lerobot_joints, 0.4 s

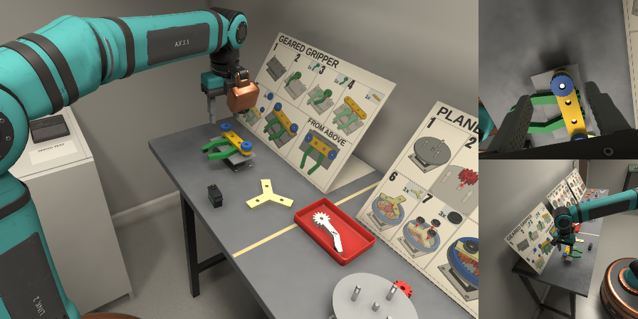R joints -18 -1 99 0 82 120, 620 179 120, 0 0 -100, 98 -22 0, 60. Camera 123 -422 568, 54 58 -61, 75 -66 3
{"j1.pos": -17.7, "j2.pos": -1.1, "j3.pos": 98.8, "j4.pos": 0.1, "j5.pos": 82.0, "j6.pos": 120.2, "grip.pos": 54}

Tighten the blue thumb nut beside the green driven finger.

{"j1.pos": -21.0, "j2.pos": -6.5, "j3.pos": 97.1, "j4.pos": 0.1, "j5.pos": 89.3, "j6.pos": 123.4, "grip.pos": 54}
